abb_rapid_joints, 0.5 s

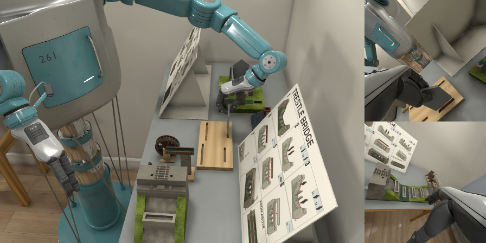R joints 34 39 -37 137 27 -104 53, 405 -188 237, 0 0 -100, 100 0 0, 96, tips 15 -12 123, 21 106 124, 4 106 125. L joints 73 43 -92 44 118 -100 -141, 426 381 118, -6 -5 -100, 75 65 -7, 1, tips 15 -40 124, 21 -56 125, 5 -57 125. Torso joints 411. Base. Camera 955 -299 768, -58 51 -63, 69 73 -4
T_ROB_R: MoveAbsJ [34.0,39.0,-36.7,136.7,26.7,-104.2,53.2], vmax, fine, tool0;
T_ROB_R: g_MoveTo 96.0;
T_ROB_R: Set_thumb [15.0,-12.0,123.1];
T_ROB_R: Set_index [21.2,105.6,124.3];
T_ROB_R: Set_middle [4.0,106.3,125.3];
T_ROB_L: MoveAbsJ [73.3,43.0,-92.5,44.4,118.1,-100.0,-140.7], vmax, fine, tool0;
T_ROB_L: g_MoveTo 1.3;
T_ROB_L: Set_thumb [14.9,-39.9,123.9];
T_ROB_L: Set_index [21.2,-55.7,125.0];
T_ROB_L: Set_middle [4.5,-56.6,124.6];
Set_torso [411.4];
Set_base [0.0,0.0,0.0];

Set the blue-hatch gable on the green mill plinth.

T_ROB_L: MoveAbsJ [73.4,59.7,-87.4,58.2,123.3,-94.7,-124.0], vmax, fine, tool0;
T_ROB_L: g_MoveTo 0.0;
T_ROB_L: Set_thumb [16.9,-54.1,118.6];
T_ROB_L: Set_index [20.5,-47.0,121.8];
T_ROB_L: Set_middle [4.3,-52.8,122.9];
